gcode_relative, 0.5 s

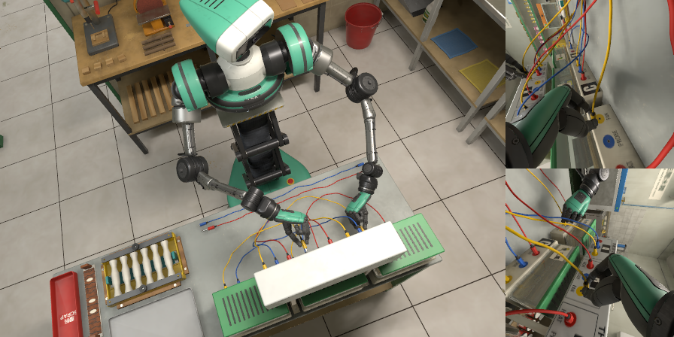R 657 -29 258, 81 1 -58, -1 100 1, 1, tips 15 36 124, 16 58 126, 7 45 62, -10 43 56, -22 42 51. L 642 217 71, 84 0 -54, 0 100 0, 1, tips 16 -36 124, 16 -57 126, 7 -45 63, -10 -43 56, -22 -42 51. Base. Camera 927 -149 1370, -46 4 -88, 33 94 -12

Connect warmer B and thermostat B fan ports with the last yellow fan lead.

T1 G91 G1 X3.6 Y1.6 Z-11.6 A0.0 B0.0 C-0.6 S0.4
T1 M100 (ring) 0.6 -0.6 1.0
T2 G91 G1 X1.0 Y-5.8 Z-15.4 A-0.1 B-2.2 C-3.6 S0.0
